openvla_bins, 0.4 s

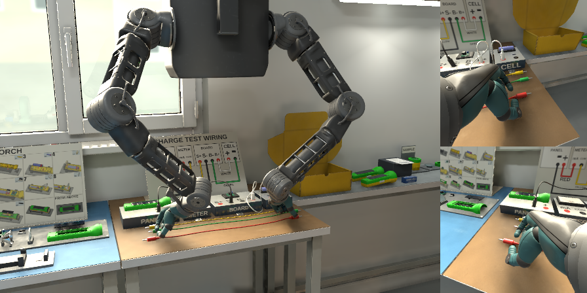R -202 282 1283, -49 87 1, -31 -18 93, 13, tips 17 27 107, 17 67 108, 7 44 75, -10 40 66. L 254 245 1443, 50 79 35, 36 18 -92, 13, tips 17 -27 107, 17 -66 108, 6 -43 74, -10 -40 66. Base. Camera 543, -2 -98 -19

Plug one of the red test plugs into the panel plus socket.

127 129 129 128 128 128 34 128 128 128 128 128 128 128 128 128 128 128 128 129 129 129 128 128 128 34 128 128 128 128 128 128 128 128 128 128 128 128 128 128 128
